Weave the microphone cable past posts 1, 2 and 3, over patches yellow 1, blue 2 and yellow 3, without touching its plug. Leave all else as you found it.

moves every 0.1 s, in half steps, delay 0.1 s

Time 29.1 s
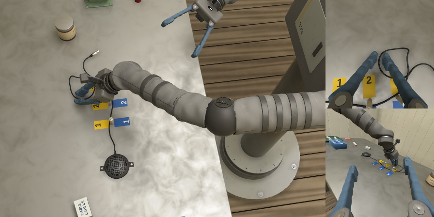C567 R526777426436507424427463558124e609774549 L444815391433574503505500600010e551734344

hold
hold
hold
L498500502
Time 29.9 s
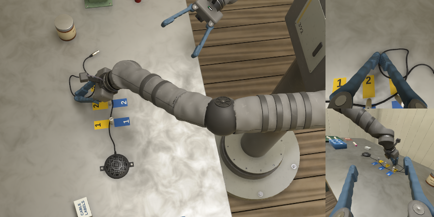C567 R526777426436507424427463558124e609774549 L444814392433574503505500600000e550734344

L477494559501500504500
L477500561501500506500
L479506557501498506500
L482510552499496506500
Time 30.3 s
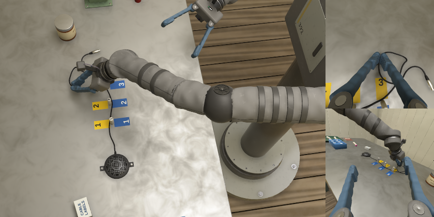C567 R526777426436507424427463558124e609774549 L440813401431572504505500600000e550736354

L487510538499494504500
L491508525
L496504511500496502500
hold
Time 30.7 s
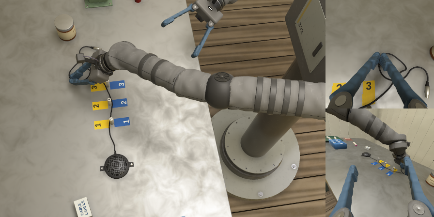C567 R526777426436507424427463558124e609774549 L438815408430571502502500600000e552742366

hold
hold
hold
hold
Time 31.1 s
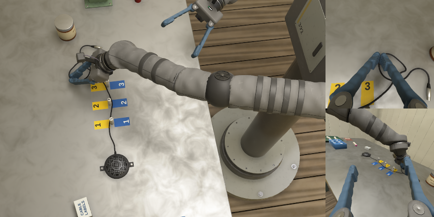C567 R526777426436507424427463558124e609774549 L438815408429571501501500600000e552742367

L500500500500500500521
hold
hold
hold
hold
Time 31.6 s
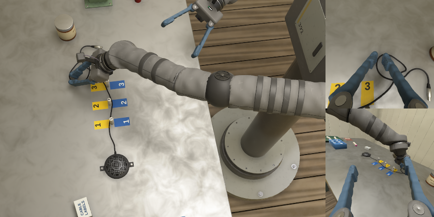C567 R526777426436507424427463558124e609774549 L438815408429571501501500600021e552742367

hold
L502492500
L510470500
L523440498
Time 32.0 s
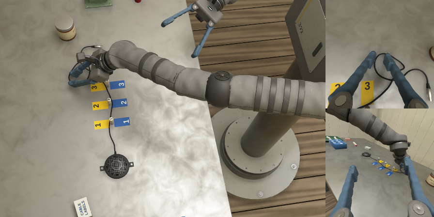C567 R526777426436507424427463558124e609774549 L438814408429571501501500600021e552742367

L538412493
L552396491500500500540e490380419
L568392486500500500540e501374419
L577398479500500498540
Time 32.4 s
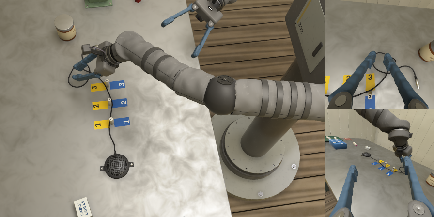C567 R526777426436507424427463558124e609774549 L445799407429570501501500600021e550727356

L586410473500500498540
L585426471500500498540
L574446475500500498540
L555466479501500496540
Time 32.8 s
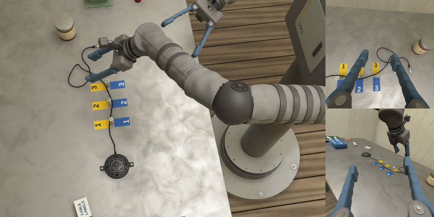C567 R526777426436507424427463558124e609774549 L459784403428570501502500600061e552708342

L530484489500500498540
L513494494500500498540
L502500498498500498522
hold
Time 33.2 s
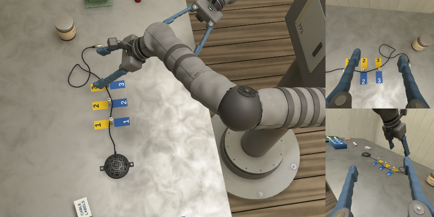C567 R526777426436507424427463558124e609774549 L464781401429570501502500600101e554703336

hold
hold
hold
hold
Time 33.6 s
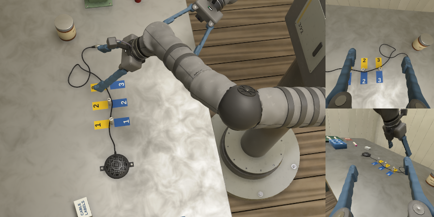C567 R526777426436507424427463558124e609774549 L464781401429571501502500600124e554702337

hold
hold
hold
hold
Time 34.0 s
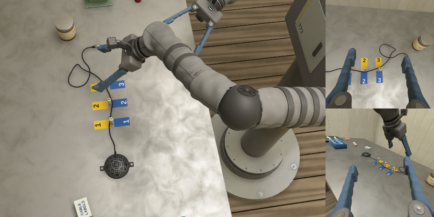C567 R526777426436507424427463558124e609774549 L464781401429571501502500600124e554702337

hold
hold
hold
hold
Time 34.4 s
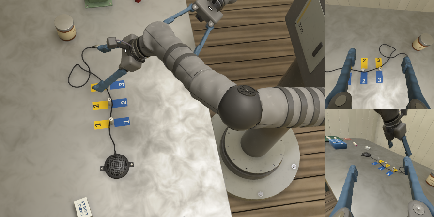C567 R526777426436507424427463558124e609774549 L464781401429571501502500600124e554702337

done
